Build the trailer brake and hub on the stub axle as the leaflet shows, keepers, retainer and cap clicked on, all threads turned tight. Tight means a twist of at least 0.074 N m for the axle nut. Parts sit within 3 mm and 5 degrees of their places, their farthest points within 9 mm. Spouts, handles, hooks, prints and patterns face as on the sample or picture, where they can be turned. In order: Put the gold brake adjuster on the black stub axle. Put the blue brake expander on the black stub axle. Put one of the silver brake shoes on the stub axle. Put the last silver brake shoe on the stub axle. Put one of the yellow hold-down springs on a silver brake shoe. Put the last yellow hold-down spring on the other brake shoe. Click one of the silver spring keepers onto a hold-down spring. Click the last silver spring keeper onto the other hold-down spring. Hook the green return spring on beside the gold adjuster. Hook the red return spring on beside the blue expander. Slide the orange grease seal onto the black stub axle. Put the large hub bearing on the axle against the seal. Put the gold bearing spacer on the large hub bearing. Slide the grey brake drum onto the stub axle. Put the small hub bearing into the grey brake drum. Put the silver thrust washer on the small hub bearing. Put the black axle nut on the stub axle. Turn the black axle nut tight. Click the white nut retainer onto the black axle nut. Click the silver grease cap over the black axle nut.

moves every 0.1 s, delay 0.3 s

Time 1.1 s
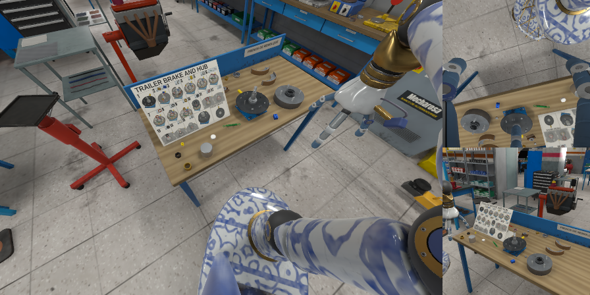C559 R580581317500600500403500526142t500418647i571541647m429541647e548525244 E514559

hold
R500497500
R500491500e500492500
R500484500e500483500
R500477500e500477500
R500472500e500477501
R500474500e500478501
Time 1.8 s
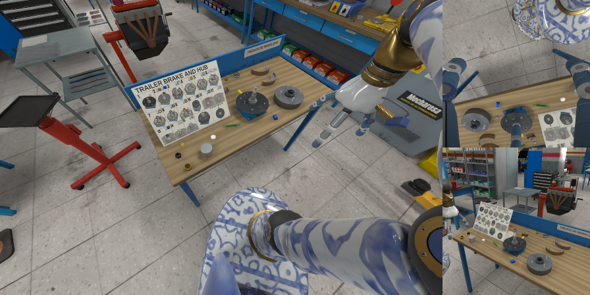C559 R580580317500600500403500526142t500418647i571541647m429541647e548526244 E514559

R500478500e500479500
R500479500e500479500
R500480500e500479500
R500480500e500479500
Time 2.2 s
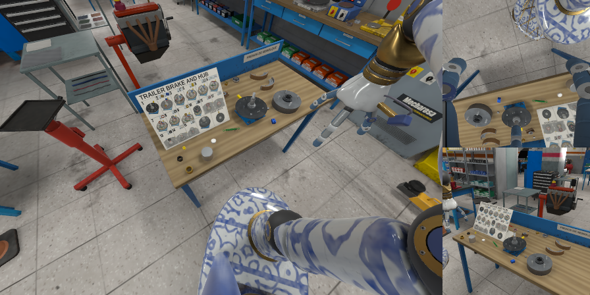C559 R580579317500600500403500526142t500418647i571541647m429541647e548526244 E514559

R500482500e500479500
R500488500e500481499
hold
hold
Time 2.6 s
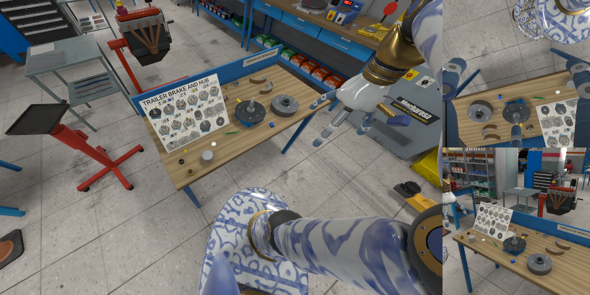C559 R580579317500600500403500526142t500418647i571541647m429541647e548526244 E514559

hold
hold
hold
B501499501
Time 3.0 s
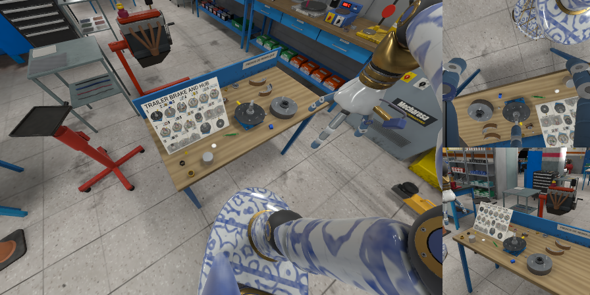C559 R580581317500600500403500526142t500418647i571541647m429541647e548525244 E514559

B504497504
B508493509
B514488515
B520483522
B525479527
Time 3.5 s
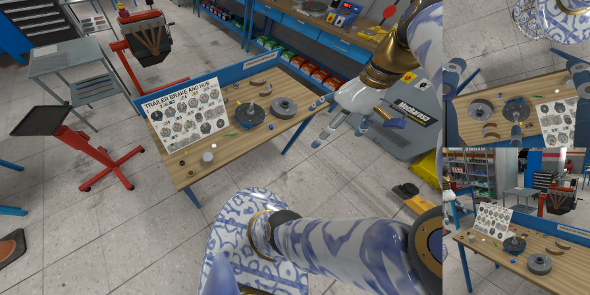C559 R580581318500600500403500526142t500418647i571541647m429541647e547525244 E514559

B529475532
B534472537
B538469542
B542466545
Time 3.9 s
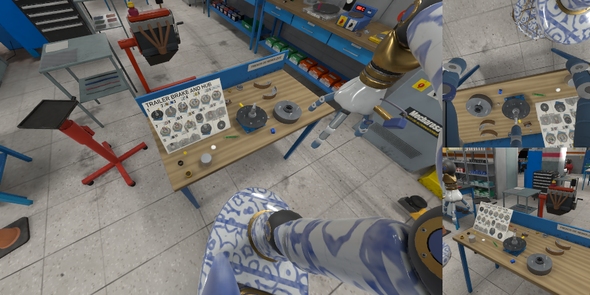C559 R580581317500600500403500526142t500418647i571541647m429541647e546525243 E514559

B546463548
B549461552
R501500501 B551459554
B552458556
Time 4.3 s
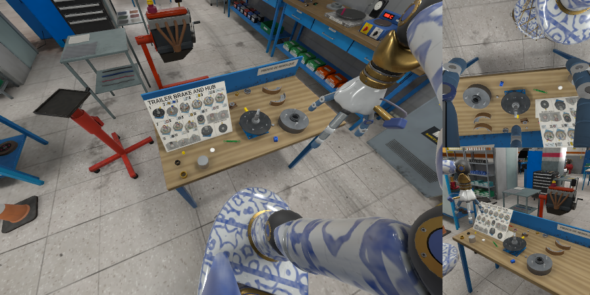C559 R580581318500600500403500526142t500418647i571541647m429541647e545525243 E514559

B553457557
B554457558
B555457558
B554457557
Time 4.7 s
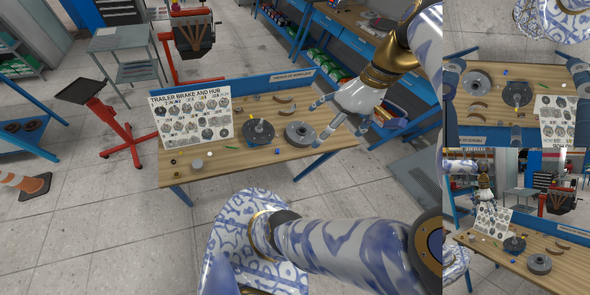C559 R580581317500600500403500526142t500418647i571541647m429541647e545525242 E514559

B552458556
B550459554
B549461552
B546463549
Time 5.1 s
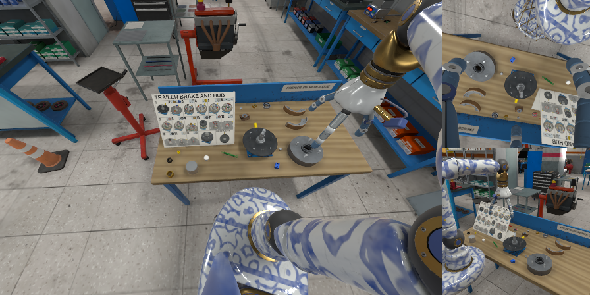C559 R580581317500600500403500526142t500418647i571541647m429541647e545525242 E514559

B542466545
B538469541
B534472537
B530475532
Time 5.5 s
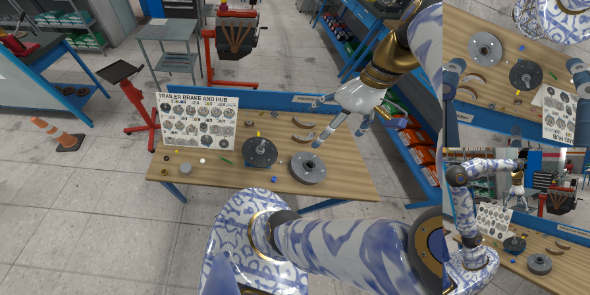C559 R580581317500600500403500526142t500418647i571541647m429541647e545525242 E514559

B525479527
B519484522
B514488516
B509492510
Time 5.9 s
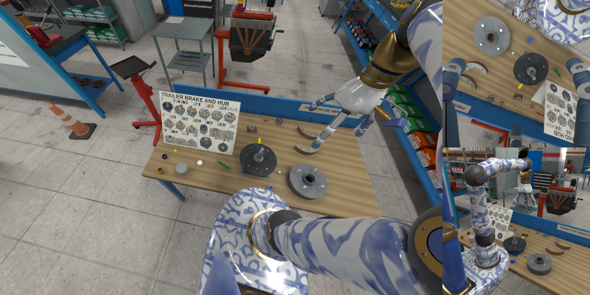C559 R580581317500600500403500526142t500418647i571541647m429541647e546525243 E514559

hold
hold
hold
hold
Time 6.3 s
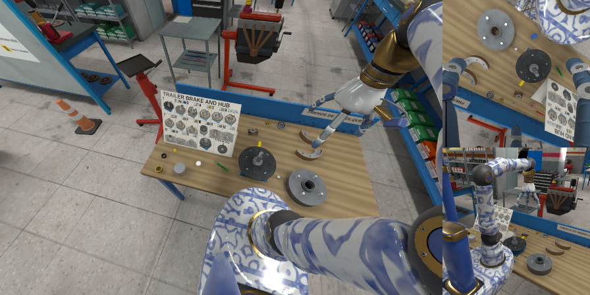C559 R580581317500600500403500526142t500418647i571541647m429541647e547525244 E514559

hold
R500508509501498500500t500505500i495497500m505497500
R500517517501496500500t500511500i491495500m509495500
R500522523501495500500t500512500i490494500m510494500
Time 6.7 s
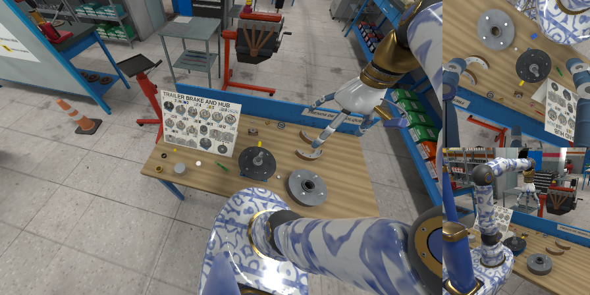C559 R580581317500600500403500526142t500418647i571541647m429541647e547525244 E514559

R500523523501495499500t500510500i491495500m509495500
R500522522502495499500t500507500i491495500m509495500
R500522523502495499500t500505500i491495500m509495500
R500523523502495499500t500505500i491495500m509495500
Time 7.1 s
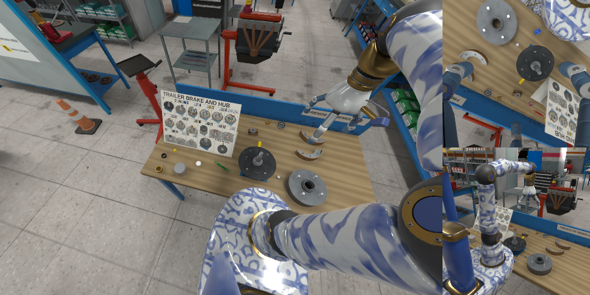C559 R581588325500600501402499521125t500429647i561535647m439535647e548525249 E514559

R500523523502495499500t500506500i491495500m509495500
R500522523502495499500t500507500i491495500m509495500
R500522523502495500500t500508500i491494500m509494500
R500523523502495500500t500508500i490494500m510494500
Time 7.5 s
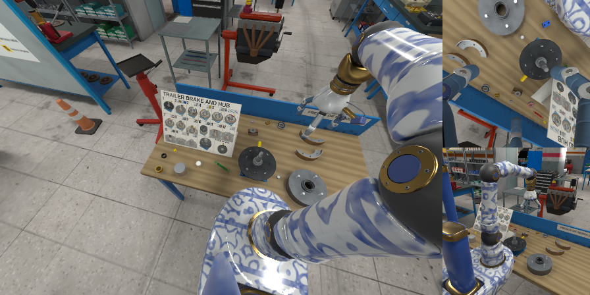C559 R581597334501600503401500513105t500437647i551530647m449530647e549525258 E514559

R501523523502495499500t500508500i490494500m510494500
R500522523502495499500t500508500i490494500m510494500
R500522523502495499500t500508500i489494500m511494500
R500522523502495499500t500510500i489494500m511494500
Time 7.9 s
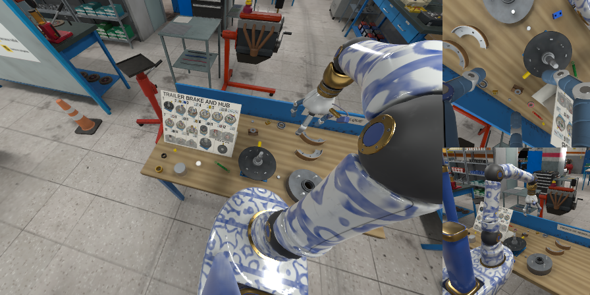C559 R581607344501600505400501506082t500446647i541523647m459523647e549526267 E514559

R500522523502495499500t500512500i495497500m505497500
R500522522502495499500t500512500i495497500m505497500
R501522522502495499500t500513499
R501522523503495499500t500508498i487493496m513493496
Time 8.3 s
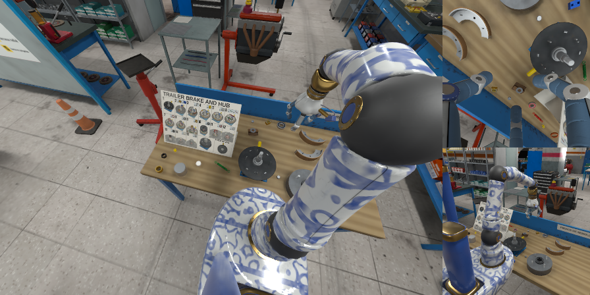C559 R581616354502600507400502499057t500456647i529516647m471516647e550529278 E514559

R500523523502495499500t500502500i499499500m501499500
R500523523502495499500t500502500
R500522523502495499500i505503501m495503501
R500522523502495499500
